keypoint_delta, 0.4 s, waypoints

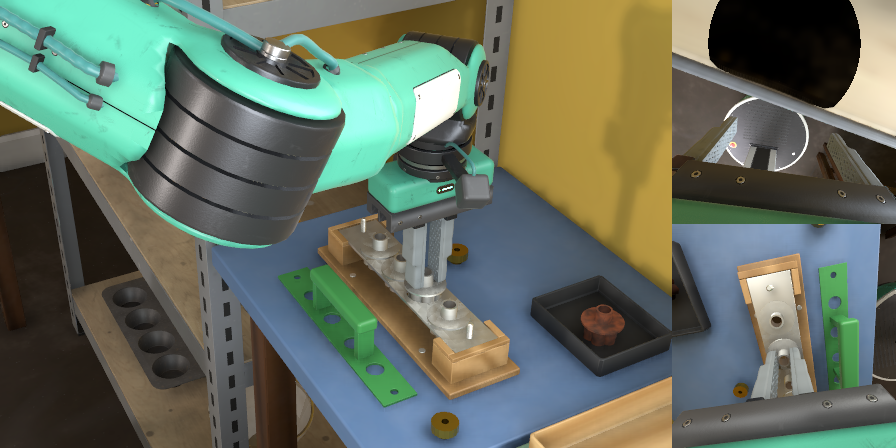R 90 601 838, 0 100 0, -89 0 -46, 15. L -253 509 1043, 0 100 0, 62 0 -78, 110. Base. Camera 666, 0 55 84, 100 0 0

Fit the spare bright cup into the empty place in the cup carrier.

R500511500496500497506500503 L500500500500500500500500500
